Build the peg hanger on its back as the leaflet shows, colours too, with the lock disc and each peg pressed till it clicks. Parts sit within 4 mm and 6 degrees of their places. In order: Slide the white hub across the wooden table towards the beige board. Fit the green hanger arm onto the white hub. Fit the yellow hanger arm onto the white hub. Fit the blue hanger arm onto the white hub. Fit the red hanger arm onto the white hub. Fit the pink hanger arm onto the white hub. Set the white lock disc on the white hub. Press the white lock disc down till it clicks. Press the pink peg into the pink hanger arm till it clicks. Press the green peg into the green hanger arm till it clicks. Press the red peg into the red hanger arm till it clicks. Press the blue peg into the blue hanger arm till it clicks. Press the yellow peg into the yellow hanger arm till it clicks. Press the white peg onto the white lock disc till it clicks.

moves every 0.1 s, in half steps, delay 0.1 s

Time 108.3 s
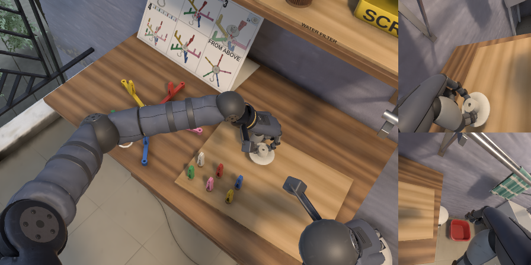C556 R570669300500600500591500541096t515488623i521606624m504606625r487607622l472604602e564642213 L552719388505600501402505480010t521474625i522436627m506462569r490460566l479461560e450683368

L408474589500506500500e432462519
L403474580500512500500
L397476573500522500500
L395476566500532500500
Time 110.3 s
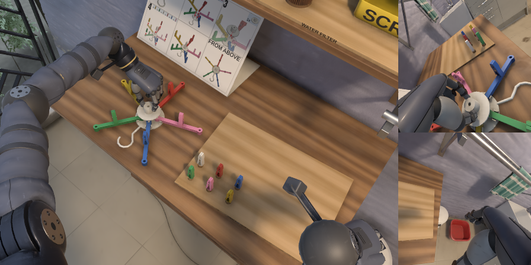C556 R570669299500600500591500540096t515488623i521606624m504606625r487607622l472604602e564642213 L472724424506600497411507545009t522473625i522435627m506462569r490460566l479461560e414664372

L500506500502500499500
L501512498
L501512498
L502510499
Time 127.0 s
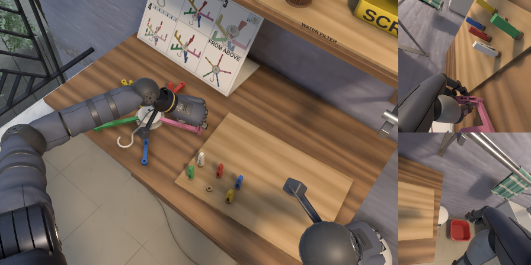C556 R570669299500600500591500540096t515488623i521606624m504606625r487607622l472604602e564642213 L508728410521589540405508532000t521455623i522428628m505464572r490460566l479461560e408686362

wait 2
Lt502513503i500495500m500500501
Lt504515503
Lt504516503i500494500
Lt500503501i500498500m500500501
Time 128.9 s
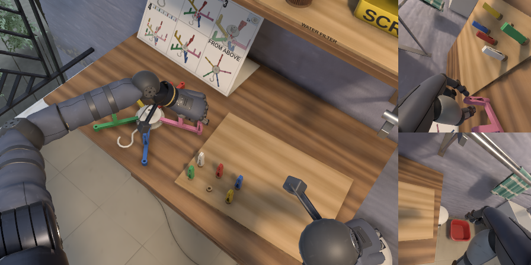C556 R570669300500600500591500541096t515488623i521606624m504606625r487607622l472604602e564642213 L507720409520590540405507532004t522463625i522424627m505464572r490460566l479461560e407682363

L485472404500522500500t499500500i499497499
L484492392500528500500
L483498390500530500500
L483508396498528501500i500500499
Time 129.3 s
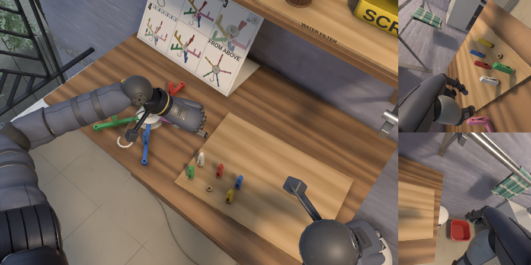C556 R570669300500600500591500540096t515488623i521606624m504606625r487607622l472604602e564642213 L505712391525589537410507544006t521463625i521421626m505464572r490460566l479461560e400683359

L485516410498522501500
L493526442498514501500
L497532470
L499524490
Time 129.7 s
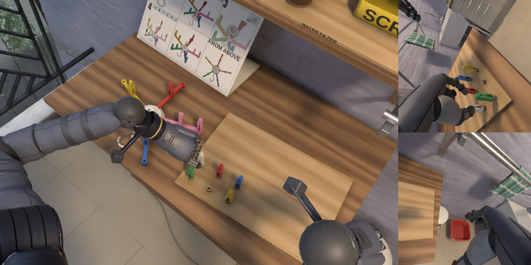C556 R570669299500600500591500540096t515488623i521606624m504606625r487607622l472604602e564642213 L502715372530590532419507558006t521463625i521421625m505464572r490460566l479461560e395687353

hold
hold
hold
L502516499
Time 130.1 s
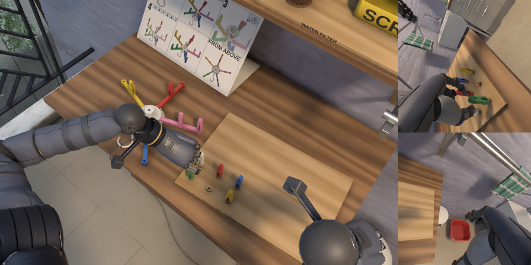C556 R570669299500600500591500540096t515488623i521606624m504606625r487607622l472604602e563642213 L502718371530590532419507558006t521463625i521421625m505464572r490460566l479461560e395689352

L502532499
L502536499
L499530498
L499522498
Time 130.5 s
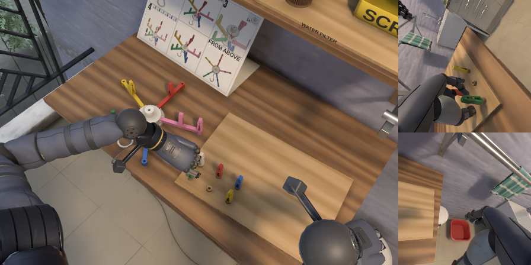C556 R570669299500600500591500540096t515488623i521606624m504606625r487607622l472604602e564642213 L502724371530590532419507558006t521463625i521421625m505464572r490460566l479461560e395690351

L500514500
L500506500
hold
hold
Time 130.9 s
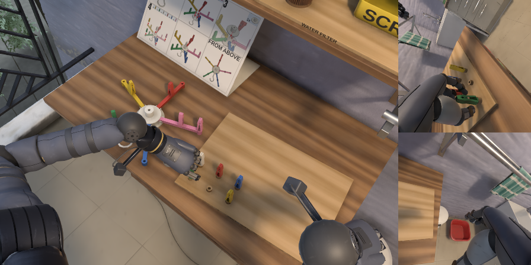C556 R570669299500600500591500540096t515488623i521606624m504606625r487607622l472604602e564642213 L502727371530590532419507558006t521463625i521421625m505464572r490460566l479461560e394691350

hold
Lt500492498i501503501
Li502503501
hold
Li501503500
Li500503501
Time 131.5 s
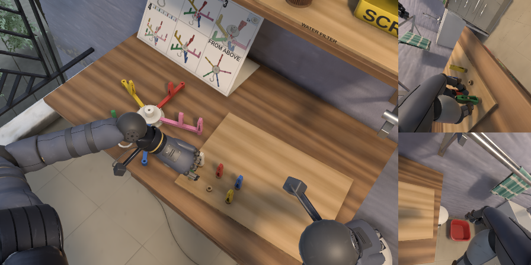C556 R570669299500600500591500540096t515488623i521606624m504606625r487607622l472604602e564642213 L502727371530590532419507558000t521456623i523423626m505464572r490460566l479461560e394691350

hold
Li499503501
Li499504500
Lt499500500i499504500
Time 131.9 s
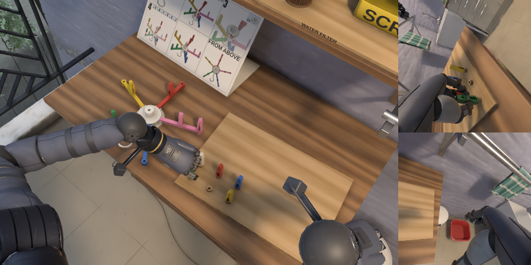C556 R570669299500600500591500540096t515488623i521606624m504606625r487607622l472604602e564642213 L502726371530590532419507558000t521456623i523426627m505464572r490460566l479461560e394691350

Li500505500
Lt499498499
Lt501498499
L500496500
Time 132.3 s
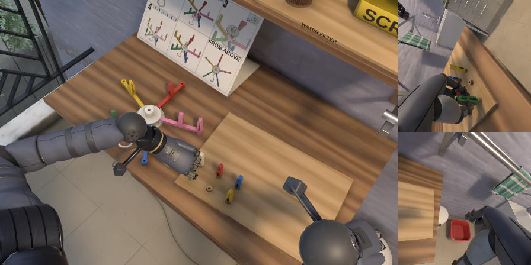C556 R570669299500600500591500540096t515488623i521606624m504606625r487607622l472604602e564642213 L502726371530590532419507558000t521457623i523429628m505464572r490460566l479461560e394691350

L498478501t501496498
L491456505499498498500t501495498
L460448521500492500500
L429452534500486500500
